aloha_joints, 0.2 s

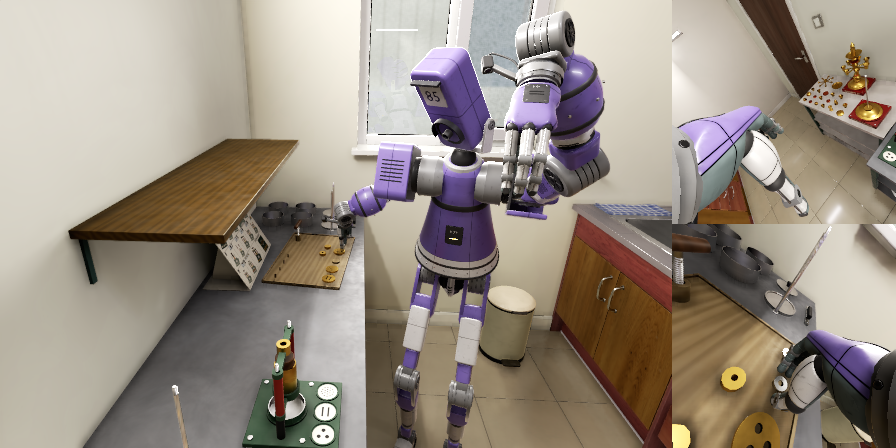R joints -51 -1 58 103 23 -76 113, -263 -500 24, -2 -1 -100, -97 -26 2, 33, tips 15 23 124, 23 71 126, 6 71 125, -10 41 66. L joints 131 12 -42 54 48 -112 26, 586 121 620, 0 0 -100, -100 0 0, 96, tips 15 12 123, 21 -106 124, 4 -106 125, -13 -107 122. Torso joints 473. Base. Camera 1240 104 783, -85 -36 -38, -39 92 0
[2.286, 0.208, -0.729, 0.947, 0.831, -1.962, 0.459, 1.00, 0.015, 0.012, 0.123, 0.021, -0.106, 0.124, 0.004, -0.106, 0.125, -0.013, -0.107, 0.122, -0.899, -0.012, 1.006, 1.806, 0.409, -1.320, 1.973, 0.34, 0.015, 0.023, 0.124, 0.023, 0.071, 0.126, 0.006, 0.071, 0.125, -0.010, 0.041, 0.066, 0.473, 0.000, 0.000, 0.000]

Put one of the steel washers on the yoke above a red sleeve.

[2.286, 0.208, -0.729, 0.947, 0.831, -1.963, 0.459, 1.00, 0.015, 0.012, 0.123, 0.021, -0.106, 0.124, 0.004, -0.106, 0.125, -0.013, -0.107, 0.122, -0.897, -0.011, 1.005, 1.803, 0.407, -1.318, 1.973, 0.33, 0.015, 0.024, 0.124, 0.023, 0.069, 0.126, 0.006, 0.069, 0.125, -0.010, 0.041, 0.066, 0.473, 0.000, 0.000, 0.000]
